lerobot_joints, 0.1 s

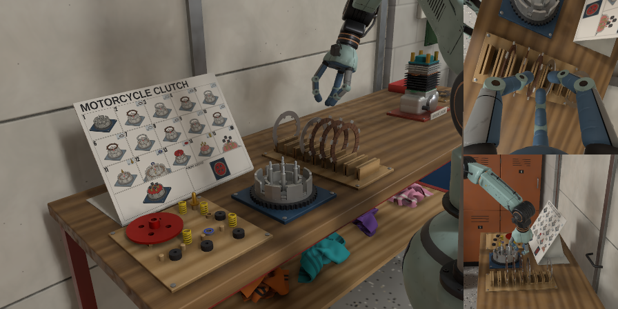R joints 36 40 76 28 76 -38, 488 -238 1029, 5 46 -89, 99 -16 -3, 25, tips 0 -21 147, 18 10 147, -18 10 146. Torso joints 306. Base. Camera -214 694 1334, 72 -59 -37, -65 -75 -6
{"j1.pos": 36.5, "j2.pos": 39.8, "j3.pos": 76.4, "j4.pos": 27.6, "j5.pos": 76.3, "j6.pos": -37.8, "grip.pos": 18, "thumb_x.pos": 0.0, "thumb_y.pos": -20.8, "thumb_z.pos": 146.7, "index_x.pos": 17.9, "index_y.pos": 10.4, "index_z.pos": 146.8, "middle_x.pos": -17.8, "middle_y.pos": 10.2, "middle_z.pos": 146.4, "t1.pos": 305.8, "forward.pos": 0.0, "left.pos": 0.0, "turn_left.pos": 0.0}

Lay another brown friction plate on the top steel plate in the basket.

{"j1.pos": 36.3, "j2.pos": 42.5, "j3.pos": 73.2, "j4.pos": 22.5, "j5.pos": 74.2, "j6.pos": -43.7, "grip.pos": 18, "thumb_x.pos": 0.0, "thumb_y.pos": -20.7, "thumb_z.pos": 146.7, "index_x.pos": 17.7, "index_y.pos": 10.5, "index_z.pos": 147.0, "middle_x.pos": -17.6, "middle_y.pos": 10.5, "middle_z.pos": 146.5, "t1.pos": 305.8, "forward.pos": 0.0, "left.pos": 0.0, "turn_left.pos": 0.0}
